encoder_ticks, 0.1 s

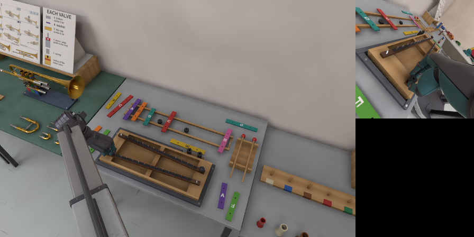R joints -73 77 292 -29 -100 129, 342 641 65, 1 0 -100, 58 -82 1, 16, tips 16 32 122, 24 63 122, 6 63 123, -8 28 64, -17 31 56. Torso joints 701. Base. Camera 111 7 1000, 47 44 -76, 69 -73 1
1213,2923,292,1716,907,3516,16,16,32,122,24,63,122,6,63,123,-8,28,64,-17,31,56,701,0,0,2048

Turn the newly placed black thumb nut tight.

1237,2931,324,1821,807,3715,1,16,45,116,23,57,120,6,52,118,-8,28,63,-17,31,57,701,0,0,2048
